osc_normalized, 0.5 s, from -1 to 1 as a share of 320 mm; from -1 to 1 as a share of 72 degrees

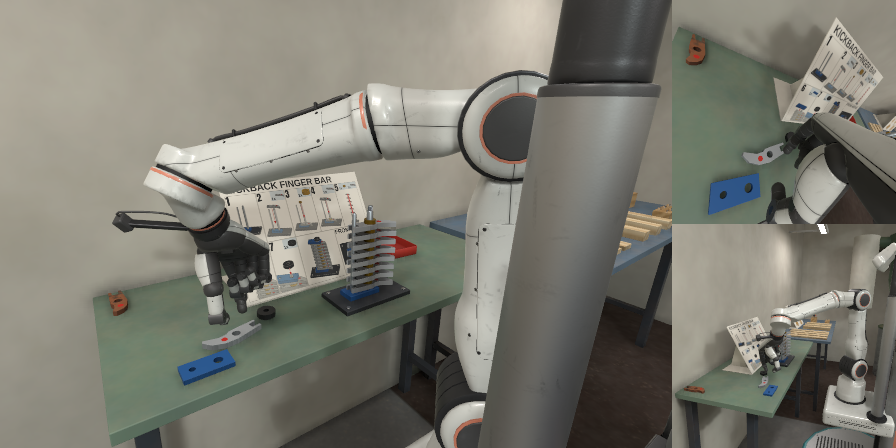R 452 205 81, -19 -2 -98, 78 -61 -14, 39, tips 23 30 159, 21 120 178, 8 62 105, -14 57 93, -30 55 84. Base. Camera -156 380 451, 79 -53 -30, -55 -84 2

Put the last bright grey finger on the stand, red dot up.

[0.066, 0.001, 0.010, 0.039, -0.135, -0.623, 0.57, 0.002, -0.002, 0.000, 0.001, -0.045, -0.044, 0.000, 0.000, 0.005, 0.000, 0.001, 0.005, 0.000, 0.000, 0.000, 0.000, 0.000, 0.000]
